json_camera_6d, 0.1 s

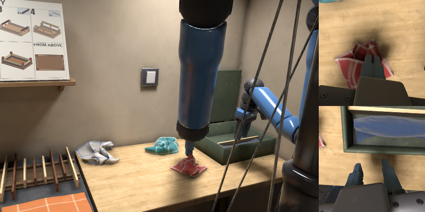R 353 126 1167, -12 92 38, 76 -17 63, 39. L 128 203 1173, -6 96 26, 98 1 18, 3. Base. Camera 549, 5 -96 -26
{"right": {"position": [0.353, 0.126, 1.167], "rotation": [-0.644, -0.365, 0.672, 0.756, -0.165, 0.634], "gripper": 0.039}, "left": {"position": [0.128, 0.203, 1.173], "rotation": [-0.170, -0.262, 0.950, 0.984, 0.009, 0.178], "gripper": 0.003}, "base": [0.000, 0.000, 0.000]}

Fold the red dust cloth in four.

{"right": {"position": [0.353, 0.126, 1.167], "rotation": [-0.643, -0.364, 0.673, 0.756, -0.165, 0.633], "gripper": 0.039}, "left": {"position": [0.127, 0.208, 1.179], "rotation": [-0.124, -0.270, 0.955, 0.991, 0.023, 0.135], "gripper": 0.002}, "base": [0.000, 0.000, 0.000]}
